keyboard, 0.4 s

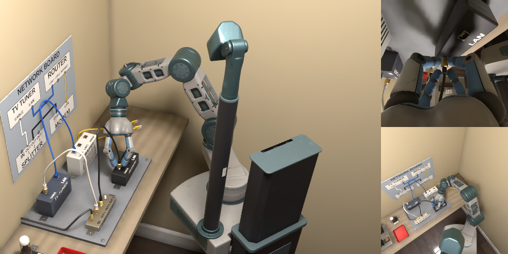R -168 1216 1363, 7 81 -58, 78 -41 -48, 27, tips 0 -23 157, 23 0 157, 0 23 157, -23 0 157. Base. Camera 1312, 4 61 79, 100 -7 0

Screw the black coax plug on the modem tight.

> a2 f3 q12 x1
